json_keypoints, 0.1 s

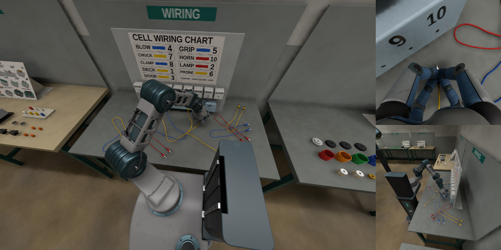R -85 -541 32, -24 -35 -91, -22 93 -30, 4, tips 0 -10 154, 8 0 153, 0 13 156, -16 0 156. Base. Head -83 52. Camera -51 88 737, 7 -62 -78, -99 -12 0
{"arm": {"points": [-55.9, -498.5, 140.8, -82.1, -551.7, 35.8, -87.5, -529.5, 28.6], "thumb": [0.0, -9.5, 153.5], "index": [7.8, 0.0, 153.4], "middle": [0.0, 13.4, 156.0], "ring": [-15.8, 0.0, 155.8]}, "base": [0.0, 0.0, 0.000], "head": [-1.450, 0.902]}

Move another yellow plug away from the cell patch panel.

{"arm": {"points": [-55.9, -496.9, 162.7, -83.0, -548.0, 57.0, -87.3, -529.4, 51.0], "thumb": [0.0, 4.8, 144.1], "index": [-16.2, 0.0, 135.4], "middle": [0.0, -15.5, 135.0], "ring": [14.7, 0.0, 134.8]}}
